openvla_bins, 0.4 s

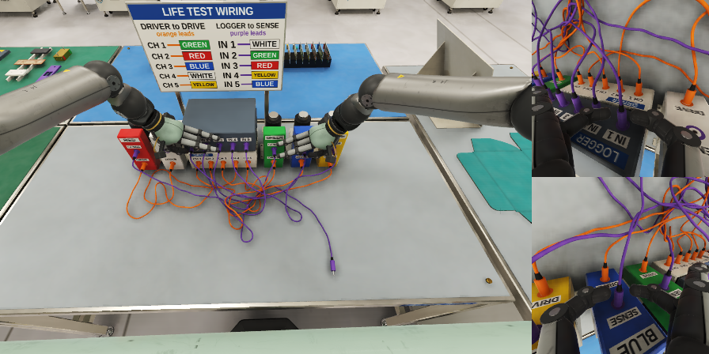R 126 -72 792, -44 44 78, -89 -12 -44, 23, tips 0 -21 129, 23 97 134, 0 19 130, -23 93 137. L -236 -83 770, 42 42 81, -91 15 39, 23, tips 0 22 128, 23 -100 131, 0 -20 130, -23 -94 136. Base. Head -2 53. Camera 695, 0 -60 -80

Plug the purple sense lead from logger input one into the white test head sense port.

139 146 87 128 125 124 46 128 128 128 128 129 127 128 128 128 128 129 127 125 130 117 128 128 128 47 128 128 128 128 127 127 128 128 128 128 127 128 128 128 128 128 128
